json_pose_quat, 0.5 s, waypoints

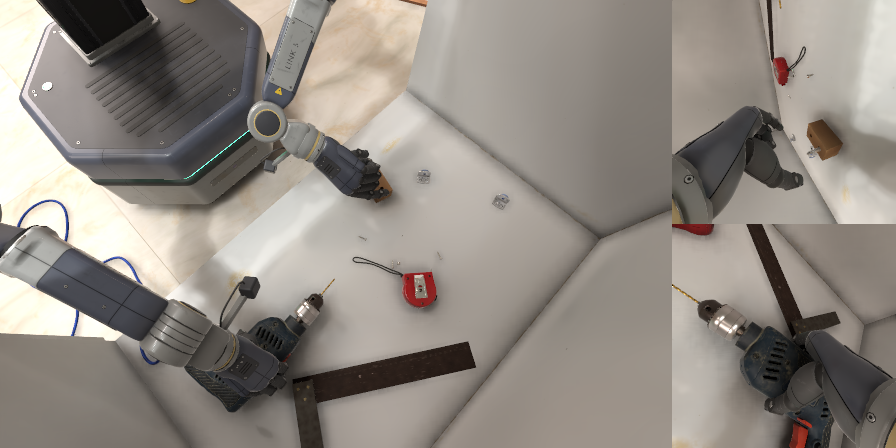R 617 -217 129, -22 0 -98, 97 10 -22, 80, tips 15 0 124, 21 95 125, 4 95 125, -13 95 122, -28 96 106. L 523 178 191, 26 78 -56, -94 35 5, 53, tips 15 0 125, 14 -94 126, 7 -43 74, -10 -40 66, -21 -39 60. Camera 718 -102 828, -25 22 -94, 70 72 -2
{"right": {"position": [0.617, -0.217, 0.129], "rotation": [0.083, -0.666, -0.737, 0.074], "gripper": 0.080, "thumb": [0.015, 0.000, 0.124], "index": [0.021, 0.095, 0.125], "middle": [0.004, 0.095, 0.125], "ring": [-0.013, 0.095, 0.122], "little": [-0.028, 0.096, 0.106]}, "left": {"position": [0.523, 0.178, 0.191], "rotation": [0.371, -0.493, 0.733, 0.285], "gripper": 0.053, "thumb": [0.015, 0.000, 0.125], "index": [0.014, -0.094, 0.126], "middle": [0.007, -0.043, 0.074], "ring": [-0.010, -0.040, 0.066], "little": [-0.021, -0.039, 0.060]}}

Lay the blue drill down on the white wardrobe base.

{"right": {"position": [0.616, -0.217, 0.131], "rotation": [0.089, -0.664, -0.738, 0.076], "gripper": 0.065, "thumb": [0.011, 0.036, 0.123], "index": [0.021, 0.070, 0.125], "middle": [0.004, 0.082, 0.124], "ring": [-0.012, 0.087, 0.122], "little": [-0.029, 0.094, 0.108]}, "left": {"position": [0.527, 0.186, 0.174], "rotation": [0.363, -0.535, 0.713, 0.271], "index": [0.015, -0.093, 0.126], "middle": [0.007, -0.043, 0.073], "ring": [-0.010, -0.041, 0.065]}}
